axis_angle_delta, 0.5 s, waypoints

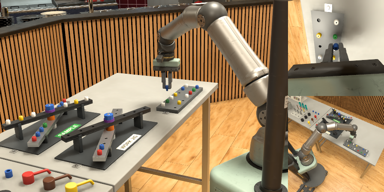R 648 -57 892, 1 0 -100, 79 62 0, 15. Base. Camera -646 965 1422, 78 -54 -33, -58 -81 -4

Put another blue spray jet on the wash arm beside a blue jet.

position: -5.6 11.1 1.3; rotation: 0.44 0.87 0.24 0.3; gripper: 0.0
base: 0.0 0.0 0.0
